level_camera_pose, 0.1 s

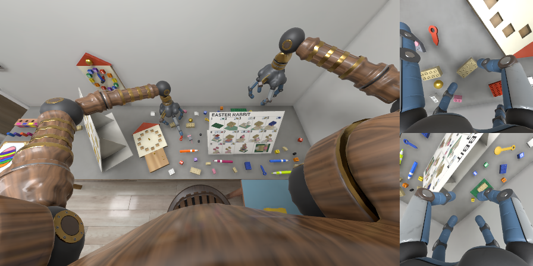R 344 551 549, 0 100 -1, 3 1 100, 76, tips 0 -48 179, 47 0 179, 0 48 179, -48 0 179. L -191 793 550, 3 100 -5, -87 0 -49, 76, tips 0 48 179, 142 0 161, 0 -48 179, -144 0 160. Base. Camera 854, 0 87 49, 100 0 0
R586638387500600499503501600076t500500500i500500500m500500500r500500500 L452698387503600495413500451076t500500500i500500500m500500500r500500500 B500500500

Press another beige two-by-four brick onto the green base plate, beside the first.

L452699388502600496413500451076i504500496r498500498
